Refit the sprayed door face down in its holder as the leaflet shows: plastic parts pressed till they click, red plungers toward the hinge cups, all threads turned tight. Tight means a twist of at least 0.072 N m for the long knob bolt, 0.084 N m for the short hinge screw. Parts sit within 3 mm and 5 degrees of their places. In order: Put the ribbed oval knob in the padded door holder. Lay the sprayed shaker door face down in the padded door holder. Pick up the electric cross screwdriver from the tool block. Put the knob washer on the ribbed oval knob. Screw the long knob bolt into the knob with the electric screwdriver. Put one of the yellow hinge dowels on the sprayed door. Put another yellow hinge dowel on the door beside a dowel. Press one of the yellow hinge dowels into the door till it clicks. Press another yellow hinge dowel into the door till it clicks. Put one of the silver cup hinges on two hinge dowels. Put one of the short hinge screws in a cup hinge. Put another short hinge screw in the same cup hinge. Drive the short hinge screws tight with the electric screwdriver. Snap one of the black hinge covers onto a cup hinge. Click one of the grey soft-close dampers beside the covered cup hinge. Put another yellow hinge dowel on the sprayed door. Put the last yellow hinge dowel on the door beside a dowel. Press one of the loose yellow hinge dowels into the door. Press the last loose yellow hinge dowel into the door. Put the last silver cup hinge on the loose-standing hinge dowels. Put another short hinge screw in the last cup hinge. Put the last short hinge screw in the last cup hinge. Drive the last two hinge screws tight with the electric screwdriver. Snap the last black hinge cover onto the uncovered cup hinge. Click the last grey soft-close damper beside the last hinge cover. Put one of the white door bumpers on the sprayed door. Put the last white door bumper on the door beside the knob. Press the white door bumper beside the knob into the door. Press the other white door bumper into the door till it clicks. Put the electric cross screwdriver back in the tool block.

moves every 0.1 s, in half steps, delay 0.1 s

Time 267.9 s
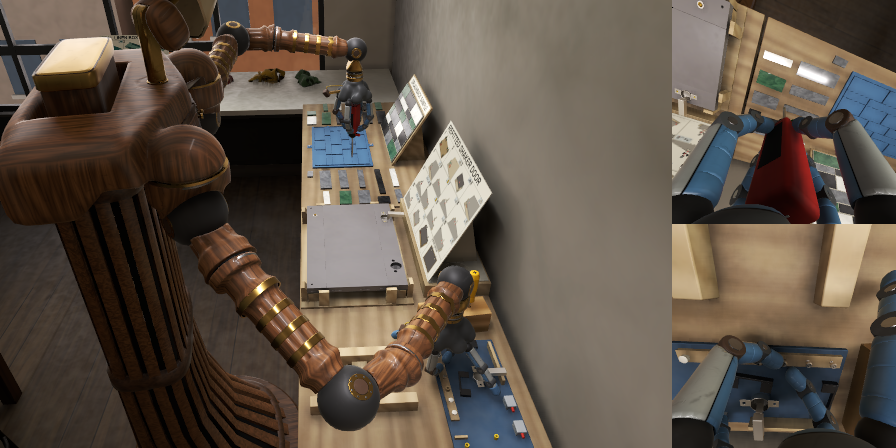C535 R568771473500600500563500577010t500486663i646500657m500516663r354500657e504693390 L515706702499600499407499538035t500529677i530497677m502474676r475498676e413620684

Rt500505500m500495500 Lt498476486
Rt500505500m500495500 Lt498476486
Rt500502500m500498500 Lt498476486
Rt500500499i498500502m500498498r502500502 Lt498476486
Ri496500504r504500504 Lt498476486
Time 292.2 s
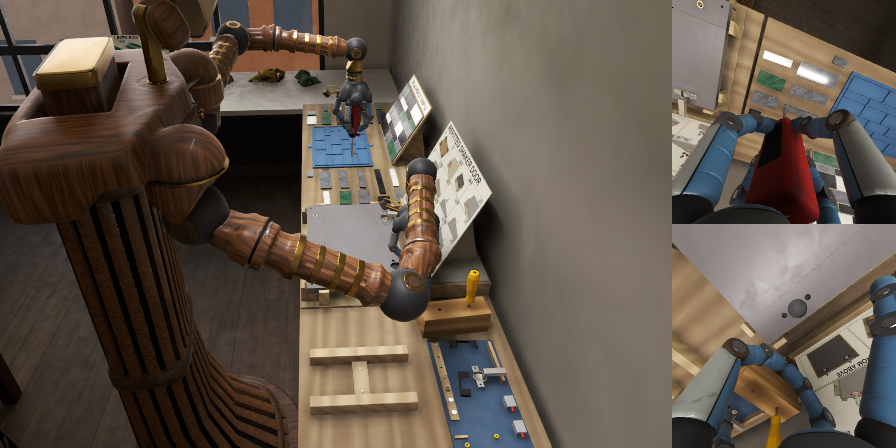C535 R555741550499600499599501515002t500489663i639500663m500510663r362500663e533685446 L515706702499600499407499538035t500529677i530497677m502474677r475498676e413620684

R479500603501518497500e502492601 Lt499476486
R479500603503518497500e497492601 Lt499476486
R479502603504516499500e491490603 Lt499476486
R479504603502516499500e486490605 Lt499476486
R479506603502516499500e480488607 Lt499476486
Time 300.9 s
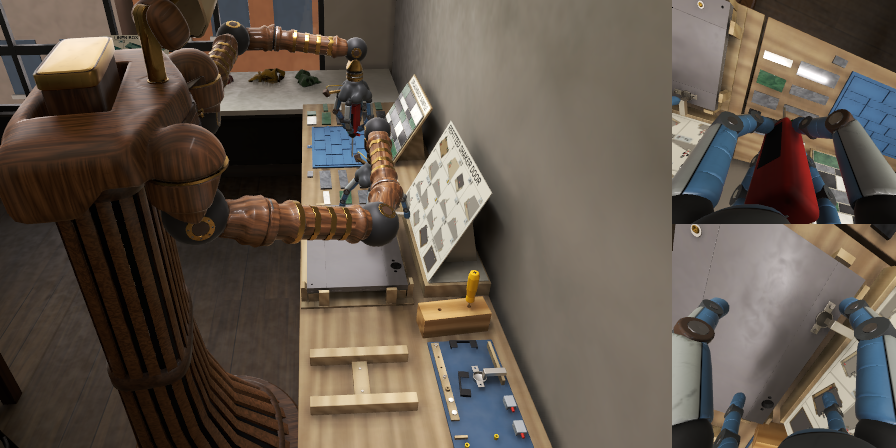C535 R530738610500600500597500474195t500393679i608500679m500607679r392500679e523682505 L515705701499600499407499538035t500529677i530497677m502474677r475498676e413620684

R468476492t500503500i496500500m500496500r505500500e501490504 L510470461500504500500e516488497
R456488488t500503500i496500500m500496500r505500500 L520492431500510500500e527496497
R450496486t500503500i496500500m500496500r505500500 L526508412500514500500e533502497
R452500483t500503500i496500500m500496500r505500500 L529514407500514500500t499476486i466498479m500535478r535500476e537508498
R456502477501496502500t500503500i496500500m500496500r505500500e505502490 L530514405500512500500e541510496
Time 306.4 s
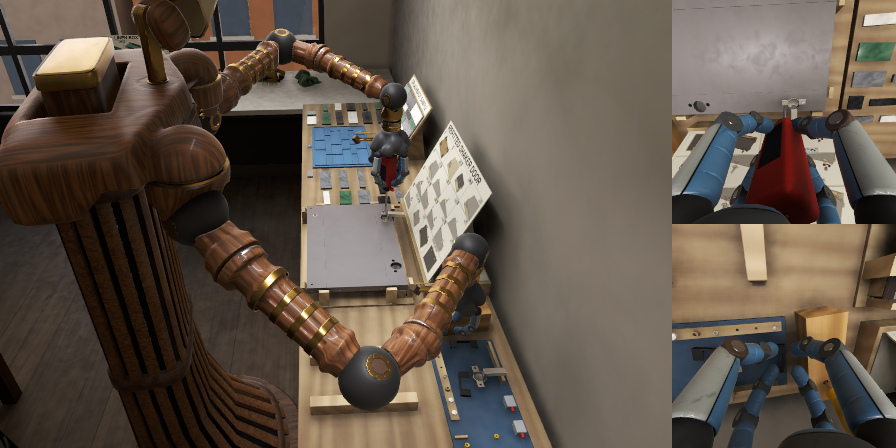C535 R575752492498599517569489571033t500476679i525500680m500528680r476500679e513687396 L542717622499600499428500570035t500529677i530497677m502474677r475498676e453624674

R523516498t500506499i493500499m500493499r506500499e510504516
R512520498t500505500i494500500m500494500r505500500e504508511
R504518499t500504500i495500500m500495500r505500500e501508508
R497516499t500505500i494500500m500495500r505500500
R497512499t500505500i494500500m500494500r505500500
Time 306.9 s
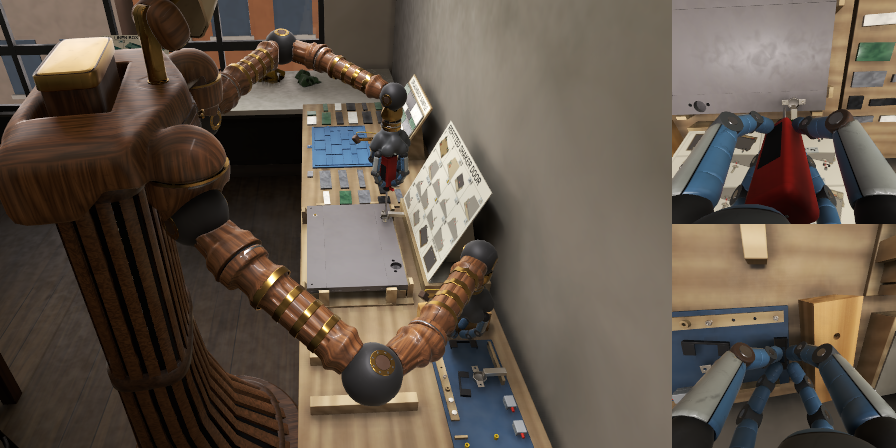C535 R580757492499599517569489571015t500484679i516500679m500519679r484500679e514688399 L542717622499600499428500570035t500529677i530497677m502474677r475498676e453624674

Rt500505500i494500500m500494500r505500500
Rt500505500i494500500m500494500r506500500
Rt500506500i493500499m500494500r506500500
Rt500506499m500493499r506499499
Rt500505498i493499497m500494497r506499497
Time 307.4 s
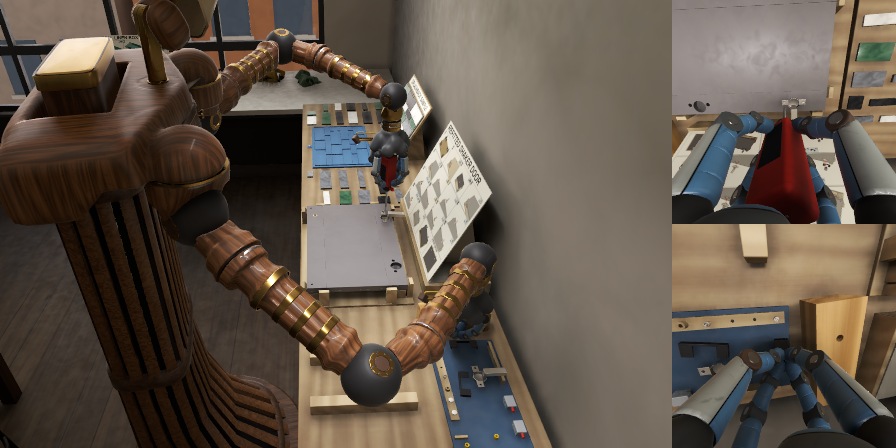C535 R580758492499599517569489571005t500489681i511501681m500513681r488501681e514689399 L542717622499600499428500570035t500529677i530497677m502474677r475498676e453624674

Rt500507496i490499495m500491495r510499495
hold
Rt500507496m500491495r510499495
hold
Ri491500494r509500495
Ri491500495m500491496
hold
Rt500506496
Ri491500495r508500495
hold
R498500501t500506497
Ri492501495m500492495r508501496 L498496501
hold
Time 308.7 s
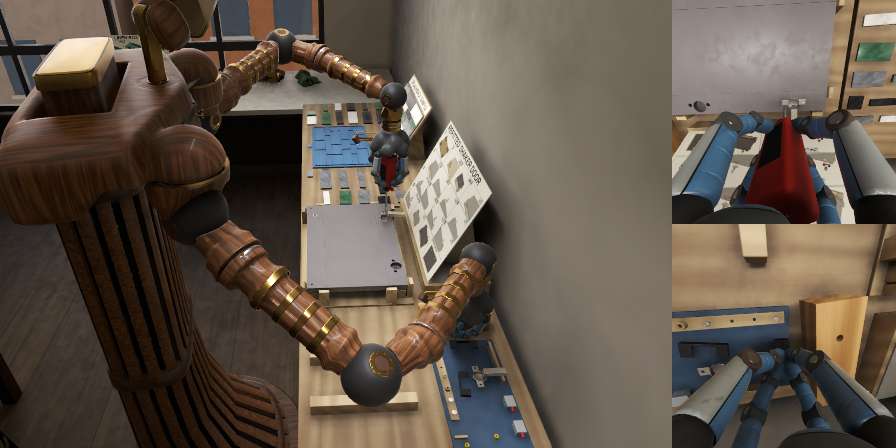C535 R580758492499599517569488571003t500490680i511501681m500512681r489501680e514689399 L542717622499600499428500570035t500529677i530497677m502474677r475498676e453624674

Rt500505497i492501496
Ri492501496m500492496
L497506497
Rm500492496r507501496 L495520498
L495528498
L497522499
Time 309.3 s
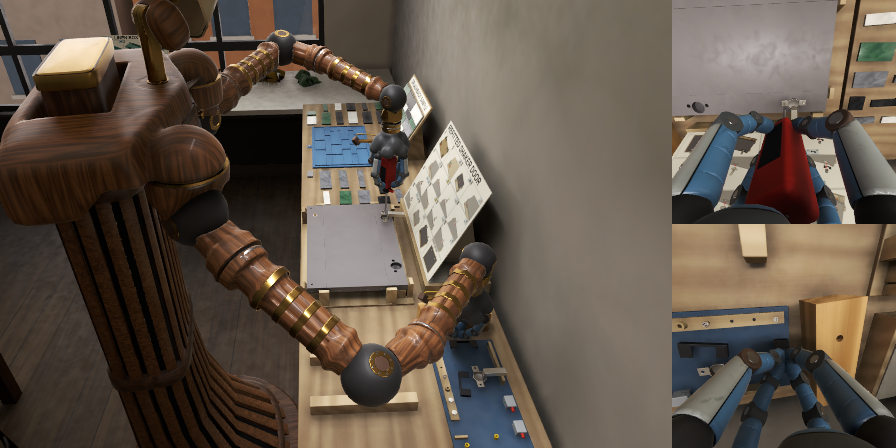C535 R580758492499599517569488571003t500490680i511501681m500513680r489501680e514689399 L542720623499600499428500570035t500529677i530497677m502474677r475498676e453625674

Ri493501496 L497514499500500500500
Rm499493496 L497508499
Rt500504497i493502496r507502496 L497508497e513502493
L497508499
R497498499m500493496 L497506499
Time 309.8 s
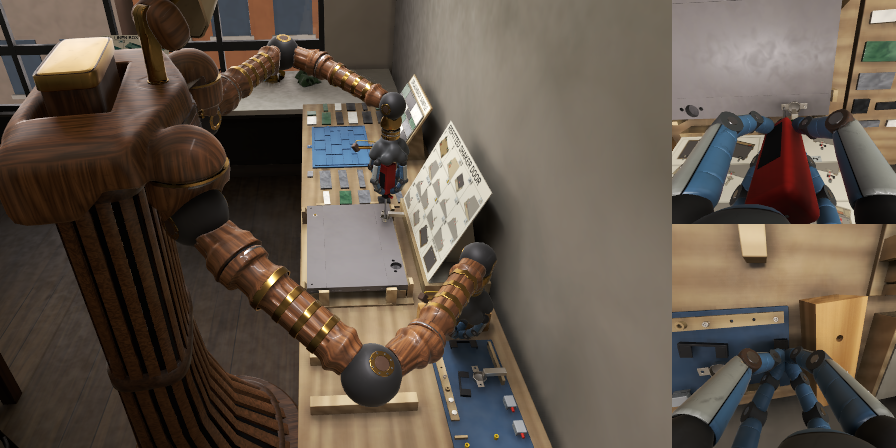C535 R580758492499599517569488571004t500490679i511501680m500513680r489501680e514689399 L541725622499600499428500570035t500529677i530497677m502474677r475498676e454628674

Ri493501496
Rr506501496 L498508501
hold
Ri494501496 L496508499
Rr506501497 L496508499
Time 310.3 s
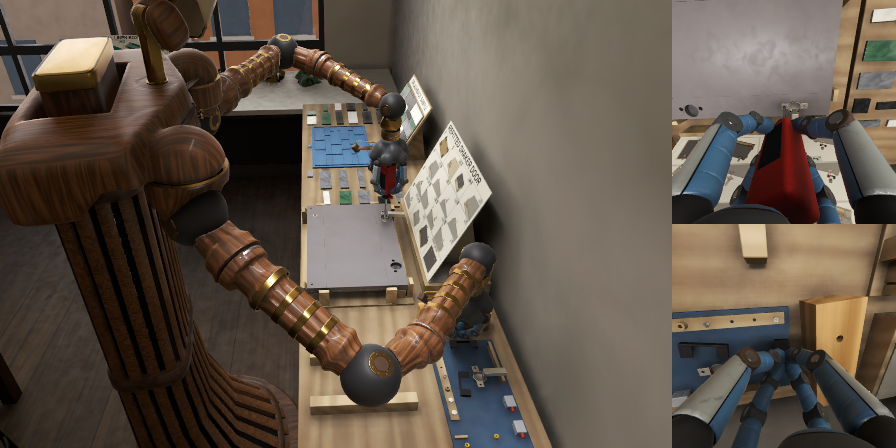C535 R580758492499599517569488571004t500490679i511501680m500513680r489501680e514689399 L542725622499600499428500570035t500529677i530497677m502474677r475498676e454628674

hold
hold
L496508499
hold
Rt500503498m500494496r506500497
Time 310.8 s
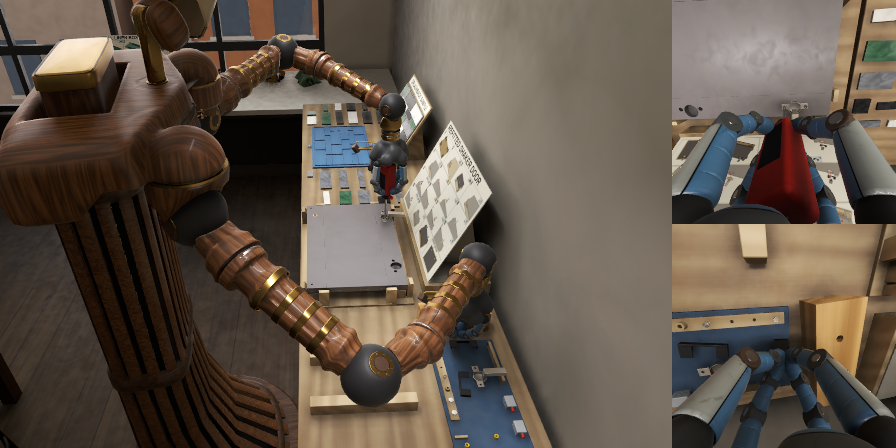C535 R580758492499599517569488571003t500490679i511501680m500513680r489501680e514689399 L542725622500600499428500570035t500529677i530497677m502474677r475498676e454628674

Ri494500497 L498508501
hold
hold
L496508499
hold
